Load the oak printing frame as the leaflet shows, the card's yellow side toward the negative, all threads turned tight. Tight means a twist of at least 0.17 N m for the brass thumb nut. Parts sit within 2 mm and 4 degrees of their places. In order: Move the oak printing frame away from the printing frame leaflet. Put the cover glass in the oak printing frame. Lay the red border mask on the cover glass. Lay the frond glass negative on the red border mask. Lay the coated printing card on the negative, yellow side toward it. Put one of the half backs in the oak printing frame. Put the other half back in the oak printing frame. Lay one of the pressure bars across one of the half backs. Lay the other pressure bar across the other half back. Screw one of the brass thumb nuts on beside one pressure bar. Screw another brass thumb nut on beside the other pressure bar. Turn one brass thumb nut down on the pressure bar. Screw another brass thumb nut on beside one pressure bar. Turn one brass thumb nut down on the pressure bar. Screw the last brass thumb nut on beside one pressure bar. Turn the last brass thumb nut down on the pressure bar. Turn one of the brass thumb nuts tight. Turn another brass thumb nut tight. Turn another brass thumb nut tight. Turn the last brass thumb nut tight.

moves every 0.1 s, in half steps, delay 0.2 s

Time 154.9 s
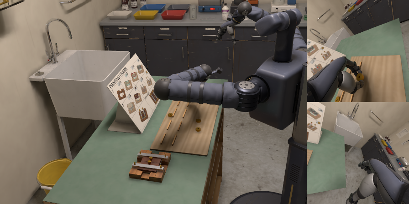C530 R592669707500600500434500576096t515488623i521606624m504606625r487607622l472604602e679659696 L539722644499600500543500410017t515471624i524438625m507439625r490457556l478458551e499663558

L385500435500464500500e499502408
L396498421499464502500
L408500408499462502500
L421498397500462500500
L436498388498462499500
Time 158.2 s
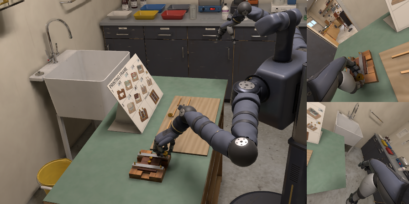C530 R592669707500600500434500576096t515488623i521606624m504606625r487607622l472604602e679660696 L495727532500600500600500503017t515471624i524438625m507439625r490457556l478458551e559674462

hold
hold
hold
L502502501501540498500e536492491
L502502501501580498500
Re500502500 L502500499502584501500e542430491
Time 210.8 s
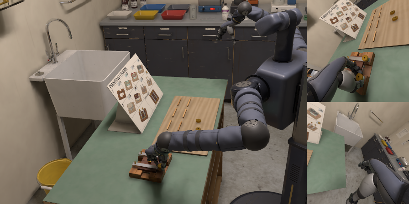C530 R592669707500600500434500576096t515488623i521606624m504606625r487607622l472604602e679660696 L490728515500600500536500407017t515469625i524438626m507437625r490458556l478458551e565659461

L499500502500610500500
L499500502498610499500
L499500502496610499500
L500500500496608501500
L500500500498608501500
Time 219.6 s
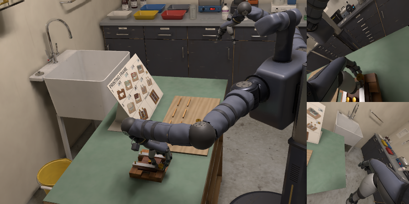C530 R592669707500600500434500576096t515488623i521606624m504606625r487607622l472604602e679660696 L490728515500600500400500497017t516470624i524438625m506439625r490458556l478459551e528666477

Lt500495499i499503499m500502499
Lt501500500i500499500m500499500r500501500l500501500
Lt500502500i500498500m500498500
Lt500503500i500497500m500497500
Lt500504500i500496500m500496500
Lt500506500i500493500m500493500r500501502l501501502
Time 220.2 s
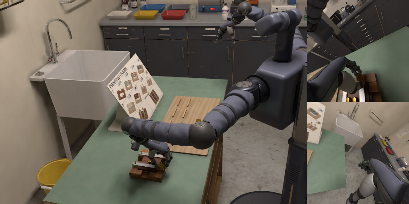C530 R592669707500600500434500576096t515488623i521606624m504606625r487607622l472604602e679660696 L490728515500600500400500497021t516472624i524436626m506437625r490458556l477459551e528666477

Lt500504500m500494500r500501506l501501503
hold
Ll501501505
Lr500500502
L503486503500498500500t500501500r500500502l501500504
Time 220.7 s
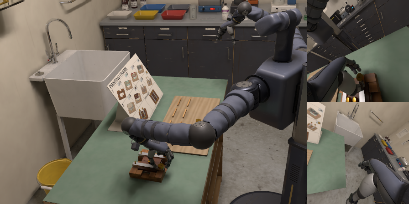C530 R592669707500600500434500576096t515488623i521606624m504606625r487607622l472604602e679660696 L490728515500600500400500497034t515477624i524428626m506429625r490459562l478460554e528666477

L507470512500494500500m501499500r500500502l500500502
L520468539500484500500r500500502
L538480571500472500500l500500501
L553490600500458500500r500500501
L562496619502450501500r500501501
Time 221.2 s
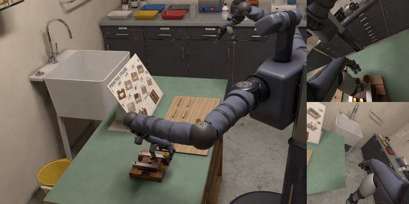C530 R592669707500600500434500576096t515488623i521606624m504606625r487607622l472604602e679660696 L493723521500600500401500489035t515478624i524428626m507428625r490459565l478461559e529666476

L568500627502446501500
L570500630502444499500
L569500632502444499500
L569500632502444501500
L570500630502444501500
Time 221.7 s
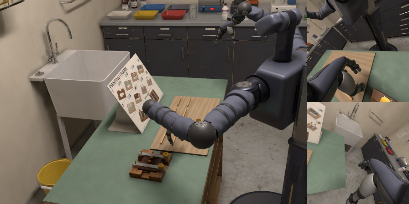C530 R592669707500600500434500576096t515488623i521606624m504606625r487607622l472604602e679660696 L510722553500600499417499444035t515478624i524428626m507428625r490460566l479461560e529666477

L570498630504444499500
L567500625504448499500
L561500617504452501500
L557500607504456501500
L552502598504460501500e439514593
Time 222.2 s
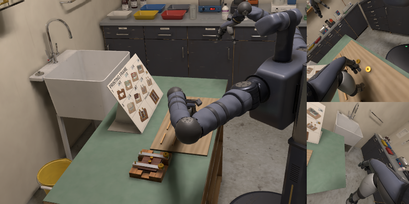C530 R592669707500600500434500576096t515488623i521606624m504606625r487607622l472604602e679660696 L529722587500600499454499411036t515478624i524428626m507428625r490460566l479461560e518667487

L542512578502466499500e450508583
L526524547502480501500
L512530522502490501500
L502522507
L500514500
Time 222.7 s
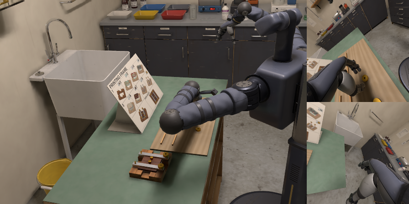C530 R592669707500600500435500576096t515488623i521606624m504606625r487607622l472604602e679660696 L539726607500600499480499402036t515478624i524428626m507428625r490460566l479461560e504672508

hold
hold
hold
hold
hold
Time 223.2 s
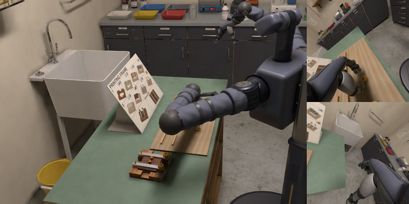C530 R592669707500600500434500576096t515488623i521606624m504606625r487607622l472604602e679660696 L540729607500600500481500402036t515478624i524428626m507428625r490460566l479461560e504673510

L500514500
L500526500
L500528500
L500524500
L500520500
L500514500
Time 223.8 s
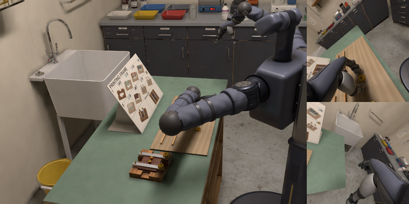C530 R592669707500600500434500576096t515488623i521606624m504606625r487607622l472604602e679660696 L539733607500600500481500402036t515478624i524428626m507428625r490460566l479461560e504674510

hold
L500502500
hold
hold
hold
Lt500496500i500506500m500505500
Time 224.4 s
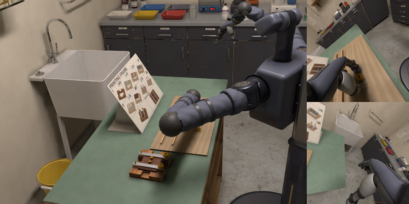C530 R592669707500600500434500576096t515488623i521606624m504606625r487607622l472604602e679660696 L539736607500600500481500402036t515478624i524428626m507428625r490460566l479461560e504675510

hold
Lt500496500i500506500m500505500
Lt500496500i500506500m500505500
Li500506500m500505500
Lt500497500i500507499m500505500
Lt500501500i500501499m500505500
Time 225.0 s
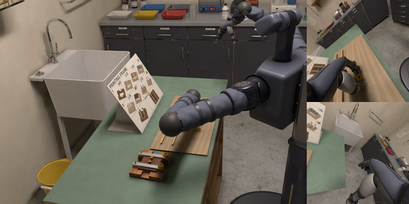C530 R592669707500600500434500576096t515488623i521606624m504606625r487607622l472604602e679660696 L539736607500600500481500402022t515473624i524436626m507435625r490460566l479461560e504675510

Lt500499500i499502500m499500500
Lt500493499i499504499m499501499r500500499l500500499
Lt501488497i499507498m500503498r500500497l501500497
Lt501493499i499504499m500503499
Lt501493498i499504499r500500497l501500497
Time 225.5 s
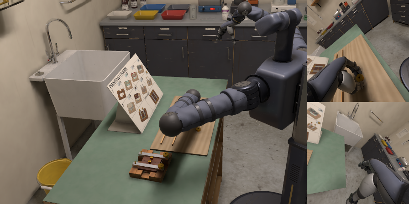C530 R592669707500600500434500576096t515488623i521606624m504606625r487607622l472604602e679660696 L539736607500600500481500402020t515473624i524439626m506438625r490460565l478461559e504675510

Lt501492498i499505499m500504499r500500497
Lt501490497i499506498m500504498r500500497l500500498
Lr500500497l500500498
L500490500t502490498m500504498r500499497l500499498
L502472501l500499498
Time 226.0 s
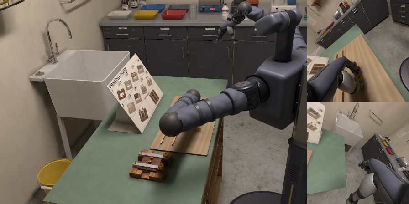C530 R592669707500600500434500576096t515488623i521606624m504606625r487607622l472604602e679660696 L539736607500600500481500402018t515472624i524439626m506439625r490460560l479461555e504675510

L500458500t502489497i499506498r500499498l500499498
L499454498r500499498l500499498
L489454489t502488497m499505498
L475462476500496500500i499507498r500499499l500499499
L454474456500492500500r499498499
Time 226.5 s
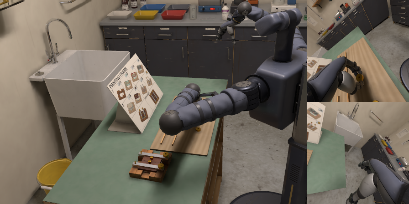C530 R592669707500600500434500576096t515488623i521606624m504606625r487607622l472604602e679660696 L539727607500600500481500402018t515472624i524439626m506438625r490459557l478459552e504673509

L430488432500488500500
L411496417500478500500t502488497
L405500409500466500500
L403500408500452500500i498508498e580488414
L403500408498436499500t502487497
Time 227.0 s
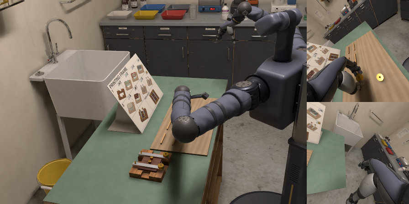C530 R592669707500600500434500576096t515488623i521606624m504606625r487607622l472604602e679660696 L522722591500600501495500400018t515471624i525439626m506439625r490457556l478458551e515668490

L408500414498422499500i498508497m500506498
L416500420498414499500
L424498429499410502500
L434500438499408502500m500505498e515506492
L442500446499408502500e498512501
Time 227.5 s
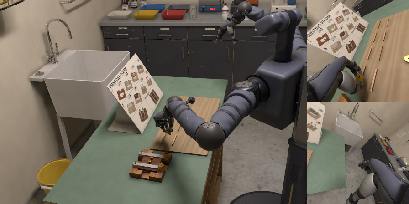C530 R592669707500600500434500576096t515488623i521606624m504606625r487607622l472604602e679660696 L497722567501600500559500419018t515472624i524440625m506439625r490457556l478458551e535665472

L445498453499408502500
L450500457498408501500
L453498460498406501500
L454498462499406502500
L456500465499408502500
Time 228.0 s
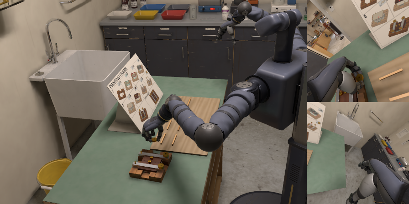C530 R592669707500600500434500576096t515488623i521606624m504606625r487607622l472604602e678660696 L482723553500600500600500492018t515472624i524440625m506439625r490457556l478458551e534666473

L460500466498410499500
L463498469498414499500
L470500475498428501500
L478502483498448501500
L486502490500466500500
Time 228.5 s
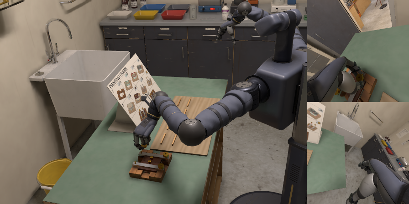C530 R592669707500600500434500576096t515488623i521606624m504606625r487607622l472604602e678660696 L471722543500600501574499567018t515472624i524440625m506439625r490457556l478458551e521668484

L493504496500482500500
L498504499
L500502500
hold
hold
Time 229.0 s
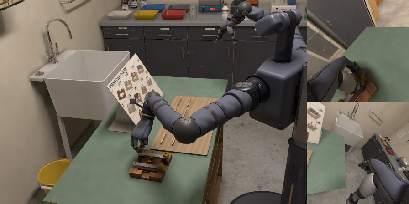C530 R592669707500600500434500576096t515488623i521606624m504606625r487607622l472604602e678660696 L468723541500600500557500582018t515472624i524440625m506439625r490457556l478458551e516668489

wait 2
L499506502
L501512502
L501514502
L500510500
L500510500
L500510500
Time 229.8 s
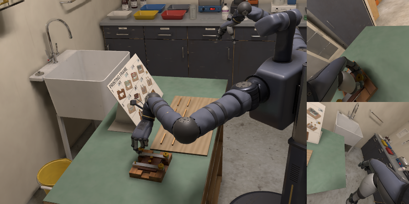C530 R592669707500600500434500576096t515488623i521606624m504606625r487607622l472604602e678660696 L468726541500600500557500582018t515472624i524440625m506439625r490457556l478458551e516669489

L500506500
hold
hold
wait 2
L502500501500546500500
L501502502500594500500
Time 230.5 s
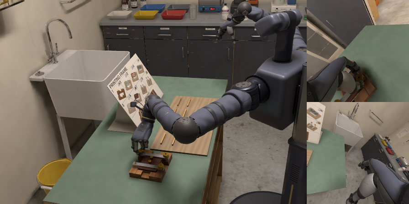C530 R592669707500600500434500576096t515488623i521606624m504606625r487607622l472604602e678660696 L468727541500600500557500582017t515472624i524439625m506439625r490457556l478458551e516669489

Re502500501 L504500501500612500500e577488426
L504500501500614500500
L502502501502608501500
L502502501502600501500
L502500499500588500500
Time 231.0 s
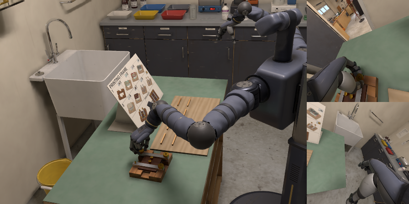C530 R592669707500600500434500576096t515488623i521606624m504606625r487607622l472604602e679660696 L468727542500600500598500520018t516471624i524439625m506439625r490457556l478458551e530666476

L501500498500578500500
L501502498502572501500
L499500498502568501500e505502497
L499500498502566501500
L499502498502568501500
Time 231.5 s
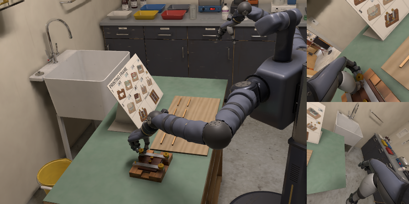C530 R592669707500600500435500576096t515488623i521606624m504606625r487607622l472604602e679660696 L469727542500600499582499443017t516471624i524438626m506439625r490457556l478458551e540661469

L499502498500568500500t499487496m500504498
L499502498500578500500
L499502498501588498500
L498502499501598498500
L498502499498608499500
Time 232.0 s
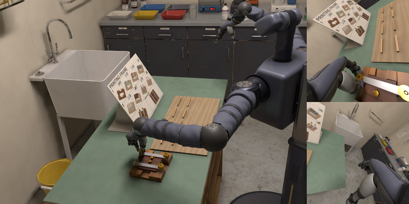C530 R593669707500600500434500576096t515488623i521606624m504606625r487607622l472604602e679660696 L469727542499600500531500405017t516470624i524438626m505439625r490457556l478458551e536666472

L498502499498614499500
L498500499499616498500
L498500499499616498500
L500502500498614499500
L500502500498614499500
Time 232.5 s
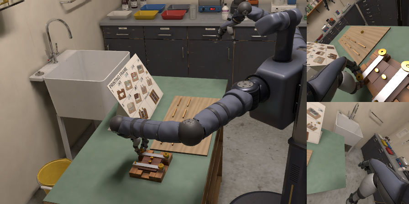C530 R592669707500600500434500576096t515488623i521606624m504606625r487607622l472604602e679660696 L468727542499600500437500422017t515470624i524438626m505438625r490457556l478458551e517668487

L500500500498616499500e460498561
L499500502499590498500
L499500502499544498500
L500500500498512499500
hold
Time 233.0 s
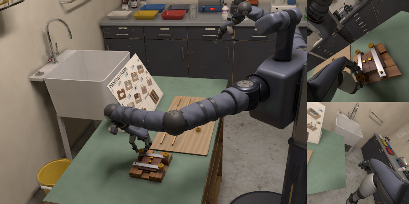C530 R592669707500600500434500576096t515488623i521606624m504606625r487607622l472604602e679660696 L468728542499600501401499511017t515470624i524438626m505438625r490457556l478458551e506669504

hold
Lt500494499i499505499m500503500
L499502502500498500500t501500500i500501500m500501500
L499502502500496500500t500501500i500499500m500499500
L498502499500486500500t500502500i500497500m500497500
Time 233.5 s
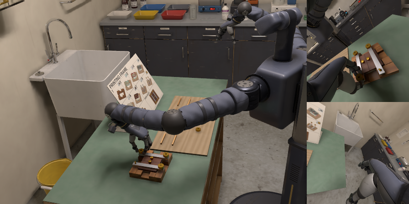C530 R592669707500600500434500576096t515488623i521606624m504606625r487607622l472604602e679660696 L469727541500600500401500516018t515471624i524438626m505438625r490457556l478458551e506669504

L498500499500448500500t500503500i500496500m500496500
L500496500500410500500t500505500i500492500m500494500r500501502l500501501
L501496498500390500500i499494499m500495500r501503503l500500503
L501498496502386501500t500502500m501496500r500502506l500501504
L501498496502386501500r500501504l501503504e560498421
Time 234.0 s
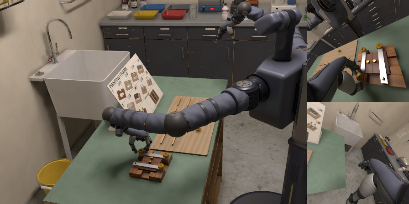C530 R592669707500600500434500576096t515488623i521606624m504606625r487607622l472604602e679660696 L468727542500600500405500469030t515476624i524431626m505432625r490458557l478459552e508669500

L502498499502386501500l501502505
Re498502501 L502498501502386501500i500501500r500500502e578502422
L502496501502388501500r500500502
L502498501504396501500r500500502l500500502
L502500499502402501500r500500502
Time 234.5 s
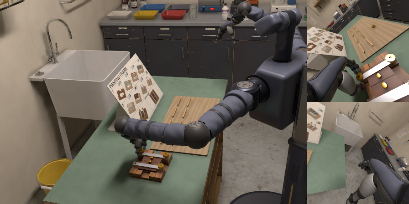C530 R592669707500600500434500576096t515488623i521606624m504606625r487607622l472604602e678660696 L468727541500600499481499402033t515477624i523429625m506429625r490460563l478461558e524668480

L502498501502412501500r500500502
L501498502501424502500r500500502l501500500e535478481
L500500500499432502500
L500500500500434500500
L502500501502434501500e507490498
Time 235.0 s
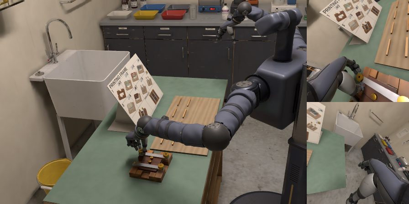C530 R592669707500600500434500576096t515488623i521606624m504606625r487607622l472604602e678660696 L468727541500600500559500419033t515477624i523430625m506429625r490460566l479461560e539664470

Re502494499 L501500502502434501500
L500500500500432500500e488514505
L500500500500424500500
L498500501500412500500
L498500501500402500500
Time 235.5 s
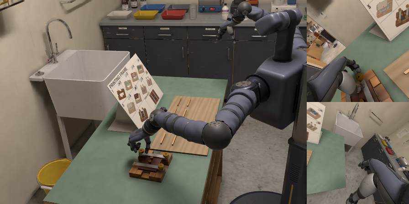C530 R592669707500600500434500576096t515488623i521606624m504606625r487607622l472604602e679659696 L469727541500600500595500469033t515477624i523430625m506429625r490460566l479461560e540662470

L498500501500394500500
L500502500498388499500
L500506500499386498500
L502504501499408498500
L502502501497452497500
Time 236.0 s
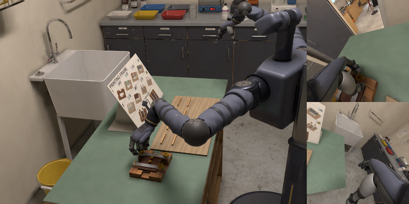C530 R592669707500600500435500576096t515488623i521606624m504606625r487607622l472604602e679659696 L468727542499600501580500560033t515477624i523430625m506429625r490460566l479461560e524666481

hold
hold
L502500501500500500500
hold
hold
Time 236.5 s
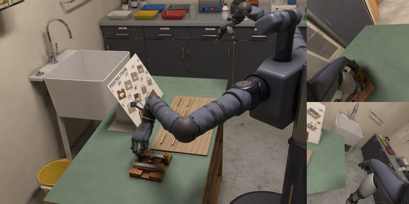C530 R592669707500600500434500576096t515488623i521606624m504606625r487607622l472604602e679659696 L468728541500600500557500582033t515477624i523430625m506429625r490460566l479461560e516668490

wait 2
Lt500495500i500504500m500505500
hold
Li500504500m500505500
Lt500496500i500504500m500505500
Li500504500m500505500
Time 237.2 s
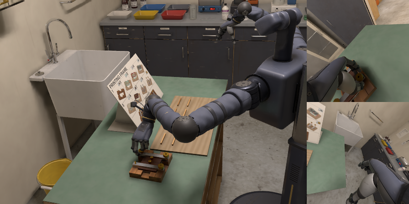C530 R592669707500600500434500576096t515488623i521606624m504606625r487607622l472604602e679659696 L468728542500600500557500582026t515474624i523433625m506433625r490460566l479461560e515668490

Lt500496500i500504500m500501500
L500500500t500501500i500504500m500499499
Lt500495499i500501500m500504499
Lt501490497i499503499m500507498r500500497l500500498
Ll501500497
L500500500500522500500t501489497i499504499r500500497
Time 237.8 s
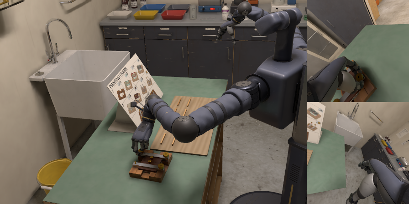C530 R592669707500600500434500576096t515488623i521606624m504606625r487607622l472604602e679659696 L468728542500600500557500582019t515471624i524437626m507436626r490460566l479461560e515668490

L500500500500566500500m499506498r500500497l501500497e540494453
L500500500500600500500r500500497
L501500498500612500500i500504498r500500497l500500498
L501502498500614500500t500487496i500505498m500506497r500500497l500500498e582482436
L500502500502612501500t500486496i499506498m500507497l500500498
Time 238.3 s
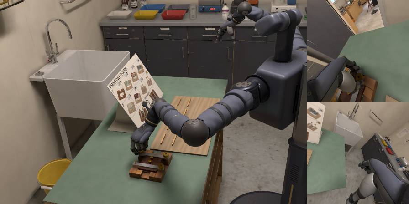C530 R592669707500600500434500576096t515488623i521606624m504606625r487607622l472604602e679660696 L468728542500600500591500542018t516470624i523437625m506437625r490460561l479461555e523666482

L500500500502602501500t499485495r500499498l500499498e554458470
L501500498502584501500r500499498
L500500500502570501500t500486496l500499499
L498500499502562501500
L499500498500562500500t500486496r499499499l500499499e501506498
